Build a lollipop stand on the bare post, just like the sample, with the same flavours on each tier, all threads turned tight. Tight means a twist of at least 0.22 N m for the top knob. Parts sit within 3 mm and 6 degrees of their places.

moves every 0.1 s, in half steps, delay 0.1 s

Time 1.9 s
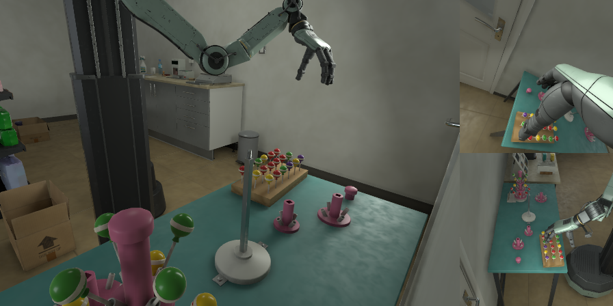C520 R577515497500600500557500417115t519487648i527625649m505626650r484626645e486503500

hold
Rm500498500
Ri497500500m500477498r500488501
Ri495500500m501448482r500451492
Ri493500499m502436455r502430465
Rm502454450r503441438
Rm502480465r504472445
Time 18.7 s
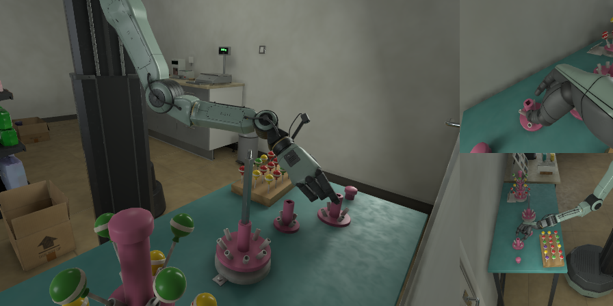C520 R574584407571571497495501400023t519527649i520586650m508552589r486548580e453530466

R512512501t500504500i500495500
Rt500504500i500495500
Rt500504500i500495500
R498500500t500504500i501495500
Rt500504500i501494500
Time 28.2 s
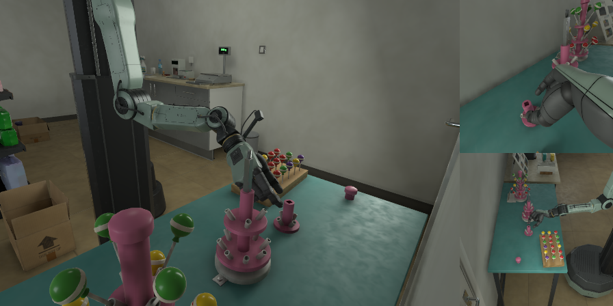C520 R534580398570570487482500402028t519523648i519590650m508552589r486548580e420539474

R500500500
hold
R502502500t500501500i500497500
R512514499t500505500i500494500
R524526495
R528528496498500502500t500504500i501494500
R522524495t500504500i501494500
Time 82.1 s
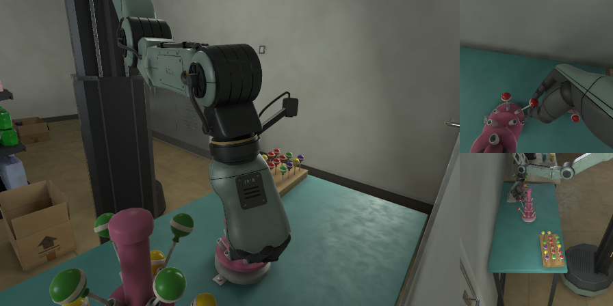C520 R513570338496587550533548419010t519534648i521574650m508554576r486551568e456494405

hold
hold
hold
R500502502
R500506504
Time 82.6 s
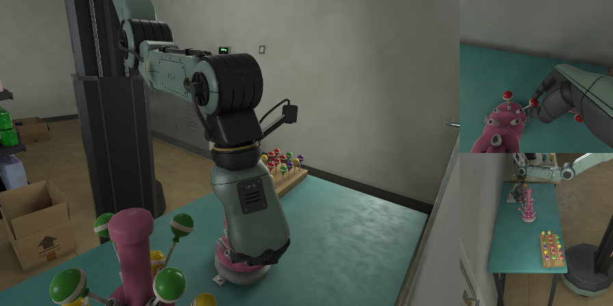C520 R513571338495587549533548419010t519534648i521574650m508554576r486551568e456495406

R500508506
R500510506
R500510506
R500510508
R500508506
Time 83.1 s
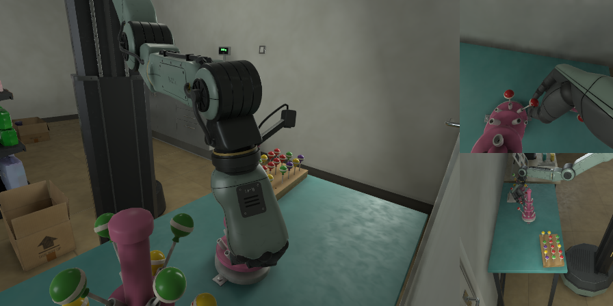C520 R513573340495587549533548419010t519534648i521574650m508554576r486551568e456496407

R500508506
R500508506
R500510506
R500506504
R500504504
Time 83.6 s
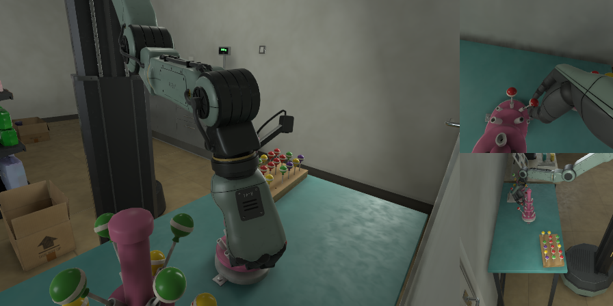C520 R513576341495587549533548419010t519534648i521574650m508554576r486551568e456498408

hold
hold
R500502500500504502500t500508499i501492498r500501500
R500502500500506504500t500503499i500497499
R500502502t500499500i500501500r500499500
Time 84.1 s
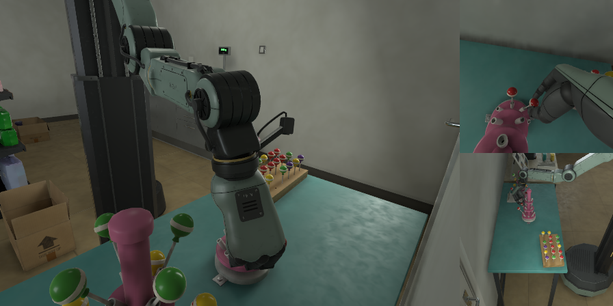C520 R513576341495587549530548418011t519534648i521574650m508554576r486552568e456497408

Rr500499500
Rt501499500i500501500
Ri500501500
Rt500497500i499503500
R500494498t500494500i499508500m500500502r500499503
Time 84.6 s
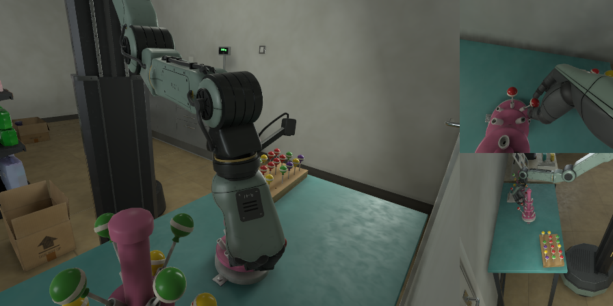C520 R513576342495587549530548418014t519532648i521576650m508554576r486551568e456498408

R503474486500502502500t500491500i499511499m500497505r500499506
R511454479m500500506r500498509
R542448500498502506500m500500507r500499507
R574454534495504512500t500500501i500502500m500500508r500499505
R584470569493504514500t500501500m500500506r500500503
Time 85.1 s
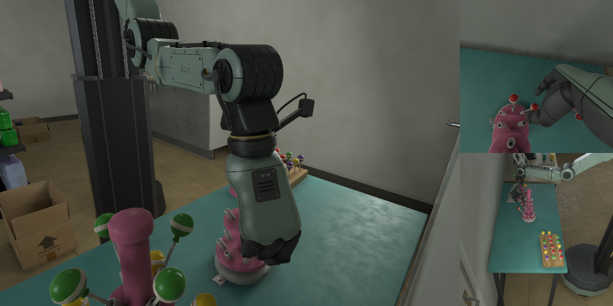C520 R521566342492587548526548416028t519523649i520588649m508553585r486548577e463493408

R579488594491504512500t500501500m500499504
R564500610489502509500m500500502
R550502613490500507500r500500501
R536506618490500505500
R527508622490498503500
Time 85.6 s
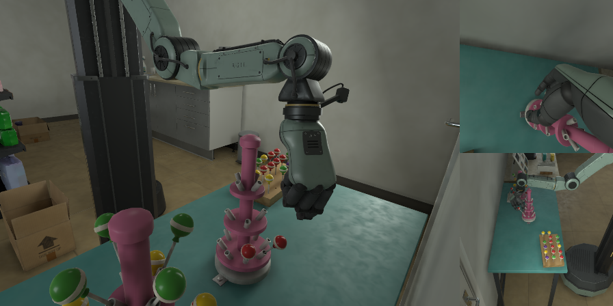C520 R538565371486591538520540411027t519524649i520588650m508552589r486548580e468504429

R519508625488498501500
R511508627488496499500
R501510626486496497500
R495510624486496495500
R487512625484494495500
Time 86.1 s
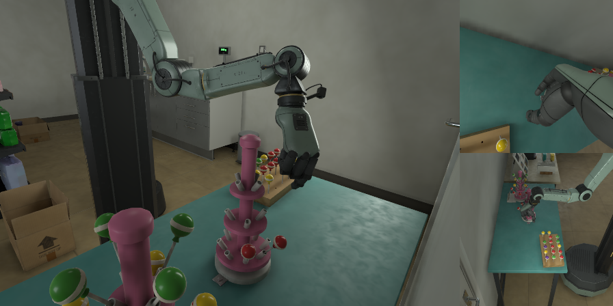C520 R541567406487596524523526406027t519524649i520588650m508552589r486548580e458517452

R479512625482492493500
R473514623483492489500
R470516617483492489500
R469518598485494489500
R472518575489494489500
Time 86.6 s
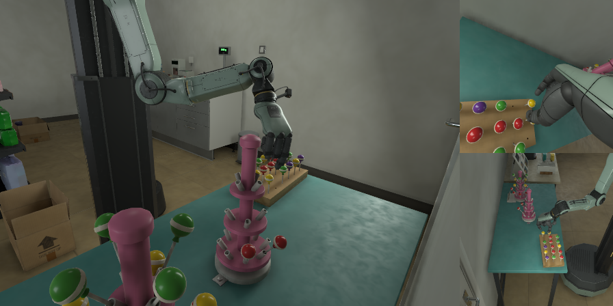C520 R534570437496600505531506405027t519524649i520588650m508552589r486548580e438525468

R481518547492496494500
R491516524496498498500
R495510510
R498506504
R500502502500500500500
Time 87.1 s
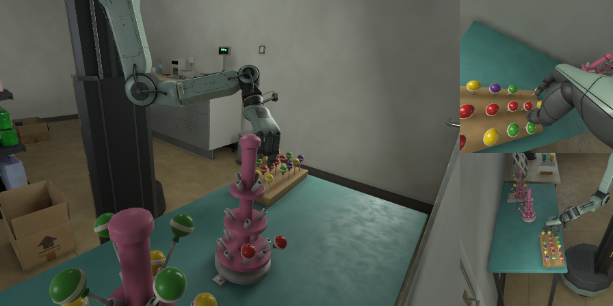C520 R531573444499600500533501406027t519524649i520588650m508552589r486548580e432527470

R500500500
hold
hold
R500516500t500502500
R500532500500500498500t500505500i500497500
R500536500
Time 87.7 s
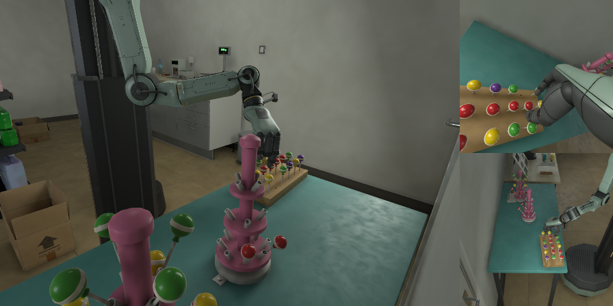C520 R532576444499600500533500406026t519525649i520588650m508552589r486548580e432527470

R500530498t500504500i500497500
R500516498t500504500i500497500
R500504500i500497500
Rt500504500i500497500
R498500500t500504500i500497500
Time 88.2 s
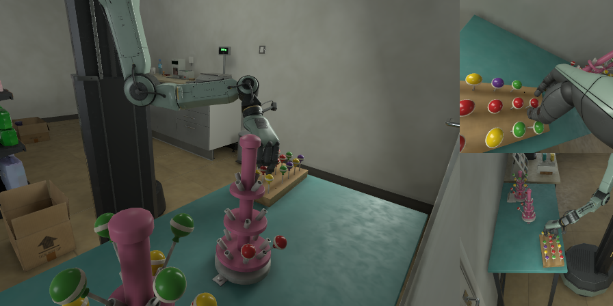C520 R532581444500600500533500406017t520531649i520583650m508552589r486548580e431527470

Rt500504500i500497500
R500500500t500504500i500497500
Rt500504500i500497500
Ri500497500
Rt500499500i500497500
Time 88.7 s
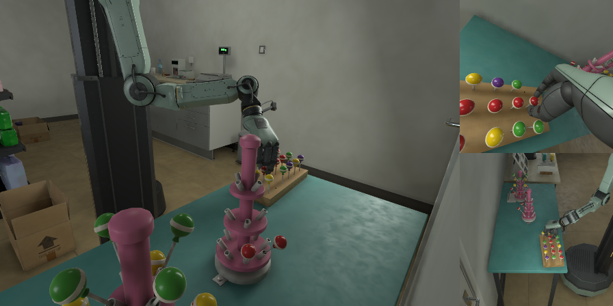C520 R531581444500600500533500406010t520537649i520580650m508552589r486548580e431527470

R500494500t500501500i499500500
R500472500t500505498i500497499m500500499r500500499
R500444498t501510497i501494498m500500496r500500496
R505420484504500504500t501510497i502491498
R512408465507502510500i501491498m500500496r500500496
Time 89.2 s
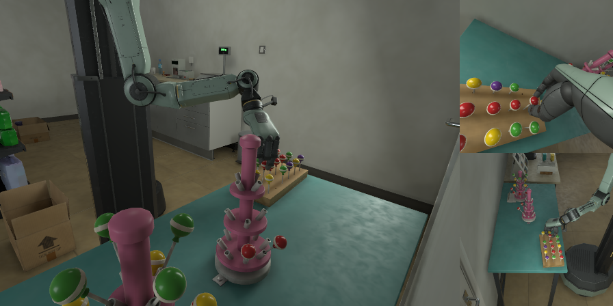C520 R531572443500600501533501406008t520538648i520579650m508552587r486548577e433526469

R518418433507502514500m500500496r500500497
R521436403507500514500m500500496r500500497
R522458383507496516500m500500496r500501497
R521476377505494518500m500500496r500501497
R519492375505492518500
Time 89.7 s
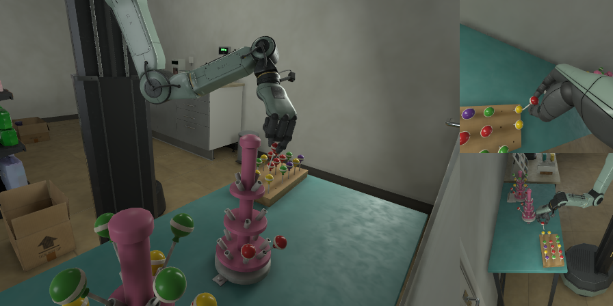C520 R536555419486599508533512406007t520539648i520578650m508552581r486549572e452521460

R517502375503490518500m500500497r500501497
R515512375501488520500
R515518379499484522500m500501498r500501497
R512524390497484520500
R509526402497484518500
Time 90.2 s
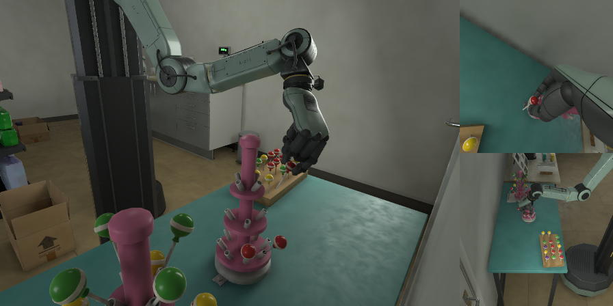C520 R539557385465593509540523411008t520539648i520578650m508553577r486551568e469509442

R505530414497484518500
R502532424495484516500
R499530444495486512500
R496524470496492508500
R497518490496496504500
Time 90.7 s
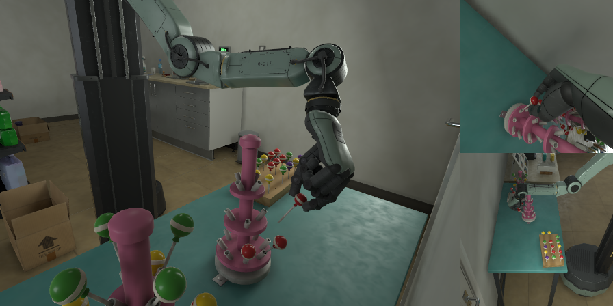C520 R539564364450587502547529417008t520539648i520578650m508553576r486551567e478498431

R498508498498496500500
R500504500
hold
hold
hold
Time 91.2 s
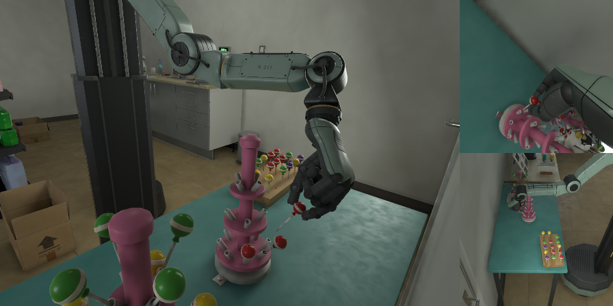C520 R539566363449586500549529418008t520539648i520578650m508553576r486551567e477499431

hold
R488510507492496494500
R475524511489494489500
R470530508492496492500
R476528501
